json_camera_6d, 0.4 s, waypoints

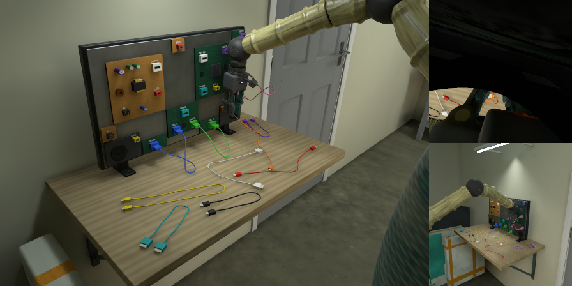R 68 -132 1280, -9 85 52, 74 -30 60, 23. Camera 589, 1 -89 -45
{"arm": {"position": [0.068, -0.132, 1.280], "rotation": [-0.667, -0.438, 0.603, 0.740, -0.297, 0.603], "gripper": 0.023}}

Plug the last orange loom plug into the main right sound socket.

{"arm": {"position": [0.080, -0.144, 1.259], "rotation": [-0.680, -0.432, 0.592, 0.728, -0.302, 0.615], "gripper": 0.023}}
